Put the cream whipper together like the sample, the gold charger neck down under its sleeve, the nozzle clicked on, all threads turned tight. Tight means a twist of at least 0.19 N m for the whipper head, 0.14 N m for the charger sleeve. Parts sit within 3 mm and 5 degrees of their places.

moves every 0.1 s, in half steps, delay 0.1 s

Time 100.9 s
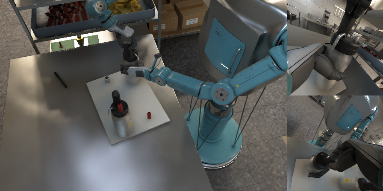C554 R473699467500600501594501465020t514528624i525562626m506563625e492641523 L476737474475543586596500528072t516492625i521401626m504411626e572704402

R498502502498606500500i496484494
R498502502498606500500e541492596
R498502502498606500500
R498502502500602500500
R500504504500592500500e536482551
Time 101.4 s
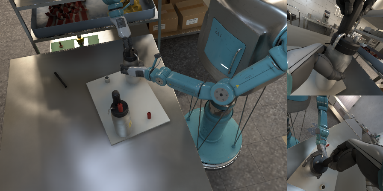C554 R473699467500600501522500403020t515528625i524562626m506563625e500639547 L476737474475543587596500528072t516492625i521401626m504411626e572704402

R500504502500580502500
R500502502500574502500
R500502502500574500500e511506518
R500504502500574500500e502522508
R500504502500576500500
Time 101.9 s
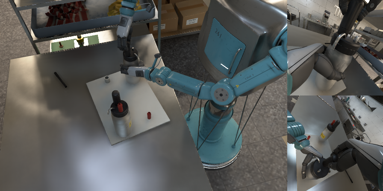C554 R473699467501600500451500413020t515528625i524562626m506563625e507636556 L476737474475543586596500528072t516492625i521401626m504411626e572704402

R500502502500584500500
R500502502502592500500
R500502500502600500500
R500502500502604502500
R502502500502606502500e455488404
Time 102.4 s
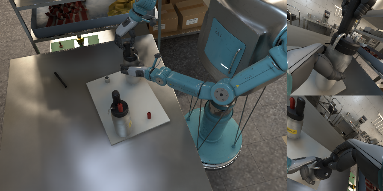C554 R473699468501600499402501478020t515528625i524562626m506563625e501637548 L476737474475543586596500528072t516492625i521401626m504411626e572704402

R502502502502608500500
R502502502502608500500e468494401
R502502500502606500500t506530489e482478401
R502502500502592500500e493458416
R502500500502576500500e498466434
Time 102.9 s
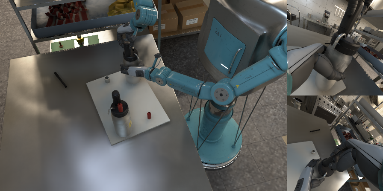C554 R473699468500600500427500569019t512528624i524562626m507563626e492634523 L476737474475543587596500528072t515492625i521401626m504411626e572704402

R502500500500560500500t511530488m499485493e502476454
R500502500500544500500
R500502500500526498500
R500502500500512498500t516530489m498483492
hold
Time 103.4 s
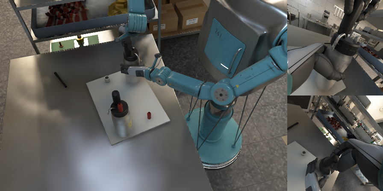C554 R473699468500600500461499592019t507529624i525560625m507565626e492629511 L476736474475543587596500527072t515492624i522401626m504411626e572704402

Rt519530488
hold
R502502500498508500500e502490492
R502502500498516500500t520530488i496485494e505482486
R500502500498514498500
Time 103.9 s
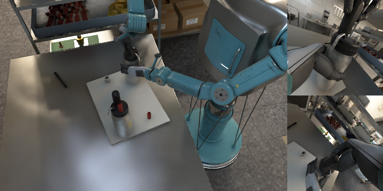C554 R473699468499600500464499593019t508529624i525561625m506564626e492628511 L476736474475543587596500527072t515492624i522401626m504411626e572703402

R498500500500508498500t519530488i495482493
R498500500500504500500m500488495
hold
R498500498 Lt501474497i499508502m500511498
Lt500489500i500503501m500505500
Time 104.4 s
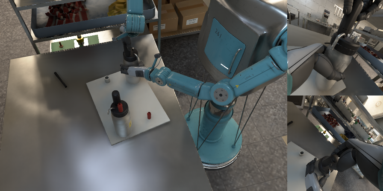C554 R474699468500600500468500595019t512529624i523564626m506561625e493626509 L476737474476543587596500527072t515492624i521401626m504411626e572703402

L498504498t501500500i500501500m500501500
Lt500499500m499500500
Lt500499500
L502502502t500493500i500504501m500502499
Rm499491496 Lt501481499i499511502m500506498
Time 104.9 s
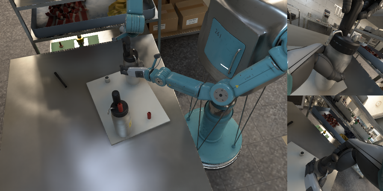C554 R474699468500600500469500595019t518528625i523564626m506559624e493626509 L476737473475544586596499528074t515494624i521399625m504410626e572703402

Lt502471497i499519503m500510498
Lm500510498
Lt501479498i500511502m500507499
Rt509530488i498479492m500493496 Lt500485499i500505501m500505499
L502500494t500490500i500502501m500503500
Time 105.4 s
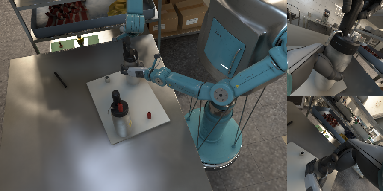C554 R474699468500600500469500595018t518528625i523565626m506558624e493626509 L476737473476544587596499528068t515491624i521404626m504412625e572703401

L505498486t500493501i500500501m500502500e507504484
L509494466t500495501i500501501m500502500e509504462
L514490448i500505501e514504440
Rt505530489i497478492m500496499 L518482441t500485499i500510502m500505499e515502430
Rt500529489i497477491m500498500 L516474439t501474497i500513501m500512498e517498431
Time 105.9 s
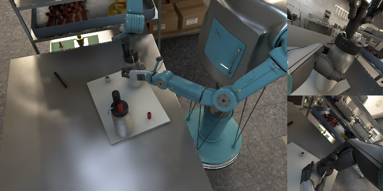C554 R474699467500600500469500595016t525529624i523565626m506554622e493626509 L478736466475544586596499528074t515494625i521402626m504407626e573704394

L514452450t501468495i500514501m500517498e514492438
Rt495528489i497477491m500501500 L509428466e506486448
Rt495526490i497476491m500501500 L505406486t500514501i500503498m500498501
Rt494526490 L500392496t500532502i500495498m500489501
Rt496527490i498475491m500499500 L498384500t500529502
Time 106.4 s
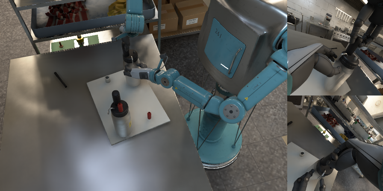C554 R474699468500600500469500595016t523530624i523567626m506556623e493626509 L481718457475544586596500529045t515477624i521416626m504419625e575701379

Rt496527490 L500384500t500512500e471462479
Rt496527490 L500384500t500501500e467456481
L500388500e467454485
L500424502
hold
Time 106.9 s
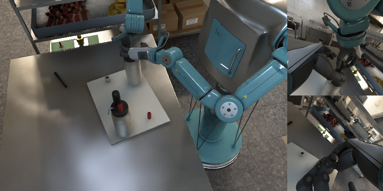C554 R474698468500600500469500595017t517530624i526565626m505558624e493626509 L481688457475544586596500528070t515496624i521411625m504411625e568691374

hold
L500500500
hold
L500500494500498500500
L501498472496494498500e505492478
L504494438492488494500e510478454
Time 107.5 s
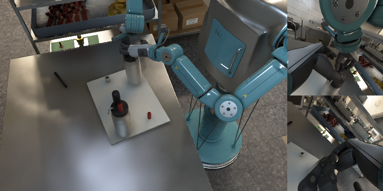C554 R474698468500600500469500595017t516530624i526565626m505558624e493626509 L481686456474544586596500529070t515496624i521411625m504411625e567690374

L511486404490480492500e518466433
L520478381488472490500e529454417
L529470365486466489500e537444409
Ri494476490m501496499 L539462357484462491500e545438412
L545458362486462493500e553438418
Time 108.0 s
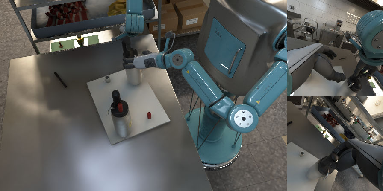C554 R474699468500600500469500595017t516530624i526565626m505558624e493626509 L485682429461554574587496549070t515496624i521411625m504411625e573680355

L548458378490462496500e555442432
L546464402492468498500e548450450
L534474433494476500500e535464465
Rt503528489i498477491 L519486465496486500500
L505496486
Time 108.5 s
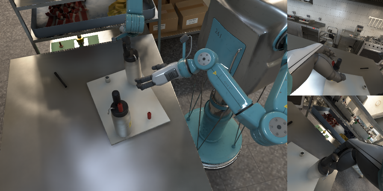C554 R474699468500600500469500595018t515529624i522565626m506559624e493626509 L496672399442561554568499573070t515496624i521411625m504411625e586666339

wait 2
L500500500
Rt501519494i499484495m500497499
R498500500t500504499i500496499m500499500
Rt500499500i499501500m500501500
Rt500499500i499502500m500502500
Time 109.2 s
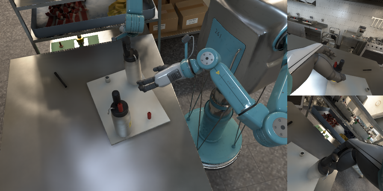C554 R474698468500600500469500595019t515529624i524565626m506559624e493626509 L497671397441562552566500575070t515496624i521411625m504411625e587666338

R500498500t500499500i499502500m500503500
R500492500t500499500i500502500m500503500
R500480500t500495499i500505499m500509500
R500464500500498500500t500489499i501510499m500514500e508472500
R506456494500494500500t500484499i501511499m500516500e514456497
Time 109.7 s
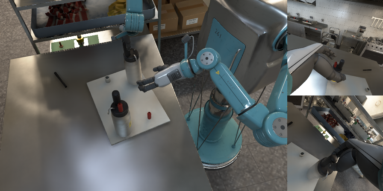C554 R473696468500600500469500595027t515525625i523569626m506564625e493625510 L497671397441562552566500575070t515496624i521411625m504411625e587666338

R517456481500482500500t500486500m501511501e516454489
R529464463500468500500t500495500e515464483
R544480444500450500500t500502500 L500500500
R552500434500436500500
R551524432500430500500t500503500
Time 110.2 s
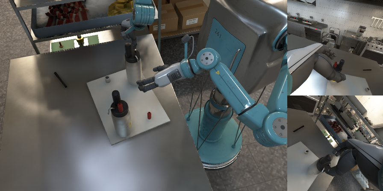C554 R479687460500600500447500585055t515511624i523580625m507580626e497616506 L497672397441562552566500575070t515496624i521411625m504411625e587666338

R546548436500428500500
R538566439500428498500
R532578443500426498500
R528582441498426500500
R522580439498426500500
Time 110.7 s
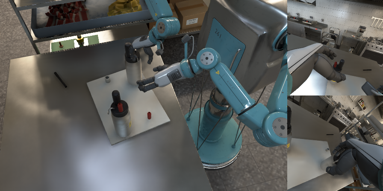C554 R491700443500600501406500533052t515513624i523580625m507580626e496621496 L497672397441562552566500575070t515496624i521411625m504411625e587666338

R514578434498426500500
R508578432498426500500e495544478
R505578430498426500500e497542476 Le500498500
R505576428498428500500e497552482
R503576430500430500500e492574496
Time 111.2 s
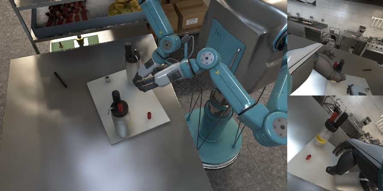C554 R495721425500600500406500465052t515514624i523580625m507580626e494633489 L497671398441562552566500575070t515496624i521411625m504411625e587665338

R500574438498434500500e496576494
R498570452498448500500e500560494
R499558466498466500500e504554492
R499542484498484500500e502546502
R496524496e500532506
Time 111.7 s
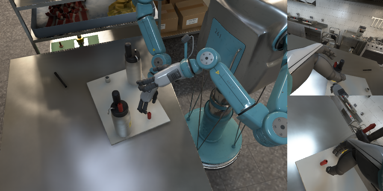C554 R497740410500600501437500422052t515514624i523580625m507580626e494649486 L497671397441562552566500575070t515496624i521411625m504411625e587665338

R496512500500500500500e500516506
hold
hold
hold
R500506502t500504500i500496500m500496499
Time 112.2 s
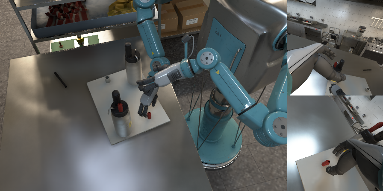C554 R496743409500600500439500421052t515514624i523580625m507580626e494654487 L497671398441562552566500575070t515496624i521411625m504411625e587665338

R502514500t500505500i500495500m500494499
R502526500498500500500m500495500
R502534500t500504500i500495500m500496500
R500536500t500503500i500495500m500496500
R500534500t500503500m500495500
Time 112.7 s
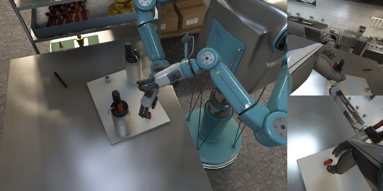C554 R497748409500600500439500421041t515518624i523575625m507574625e495658487 L497672397441562552566500575070t515496624i521411625m504411625e587665338

R500526500t500503500i500496500m500495500e506532502
R500518500t500504500i500496500m500496500e504526506
Ri500496500m500495500e502514504
Rt500504500i500496500m500495500
Rt500504500i500496500m500495500
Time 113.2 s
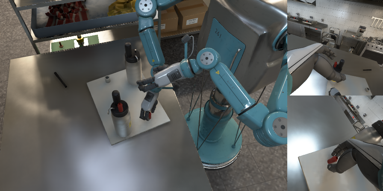C554 R497755409500600499439500421030t515523624i523568625m507567625e496665487 L497672398441562552566500575070t515496624i521411625m504411625e587665338

Ri500496500m500495500
Rt500504500i500495500m500495500
Rt500504500i500495500m500495500
Rt499504500i500495500m500495500
Rt499504500i500495500m500495500
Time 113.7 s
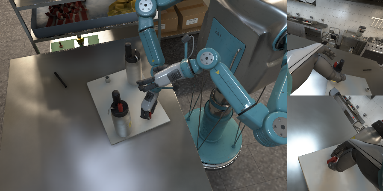C554 R497754409500600499439499421017t516528624i523561625m507559625e496665487 L497671398441562552566500575070t515496624i521411625m504411625e587665338

Rt500499500i500495500m499500500
Rt500499500i500495500m500501500
Rt500503499i500499499m500498499
R500496500t501509498i500499499m500495499
R500488500
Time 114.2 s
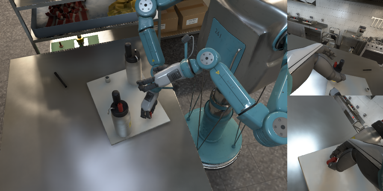C554 R497754409500600499439499421014t515528624i524556626m507557625e496665487 L497672398441562552566500575070t515496624i521411625m504411625e587665338

R500470504500498500500t501507499m500497499
R500452510500496500500i499497499m500496498
R499440528500490500500t500507499i499496499
R498434550500480500500t500508498e478436557
R499432570500470500500m499496498e479424575
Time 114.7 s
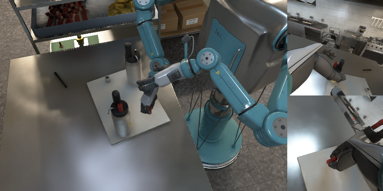C554 R497745412500600499442499419011t515530625i524557625m507556626e493658492 L497672397441562552567500575070t515496624i521411625m504411625e587665338

R501432582502462498500t500509498m499495498e487422590
R501434590502452498500t501510497i499496498e496424604
R499432592502440498500t501511497i499495498e507412594
R501446572502446498500m500495497e514420567
R500462542500464500500m500494497e515436527 Le500500500
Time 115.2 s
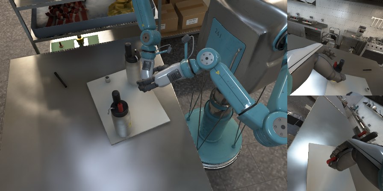C554 R497727434500600500478500402010t515531624i524557625m506556626e491637517 L497672398441562552567500575070t515496624i521411625m504411625e587665338

R501478526500476500500e512444498
R501486524500482498500t500508498i499496499m500495498e512450490
R495480522500484500500t500507498i499497499e512460502
R497482524502482500500m499496498e507488520
R501482522502480500500e504512544
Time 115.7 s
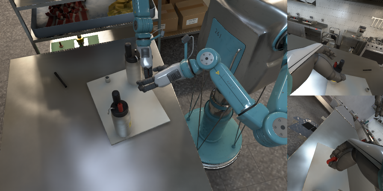C554 R496719443500600499502499400011t515531624i524557625m507556625e495623521 L497672397441562552567500575070t515496624i521411625m504411625e587665338

R501480524500478500500
R500470542500466500500
R496452564500450500500
R485440576500440500500
R469436575500440500500t500509498i499496499m500495498
